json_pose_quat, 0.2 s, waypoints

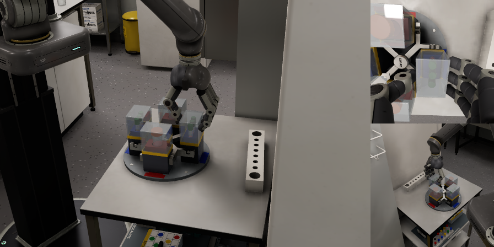R 587 162 984, 1 1 -100, 90 43 1, 52, tips 0 -39 175, 30 36 178, 0 36 178, -30 36 178. Base. Camera 1343 -735 1637, -57 65 -50, 76 65 -2
{"arm": {"position": [0.587, 0.162, 0.984], "rotation": [0.000, 0.532, 0.847, 0.005], "gripper": 0.052, "thumb": [0.000, -0.039, 0.175], "index": [0.030, 0.036, 0.178], "middle": [0.000, 0.036, 0.178], "ring": [-0.030, 0.036, 0.178]}, "base": [0.000, 0.000, 0.000]}

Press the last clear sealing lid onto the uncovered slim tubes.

{"arm": {"position": [0.587, 0.162, 0.986], "rotation": [0.001, 0.532, 0.847, 0.006], "gripper": 0.056, "thumb": [0.000, -0.041, 0.175], "index": [0.030, 0.040, 0.178], "middle": [0.000, 0.040, 0.178], "ring": [-0.030, 0.040, 0.178]}}
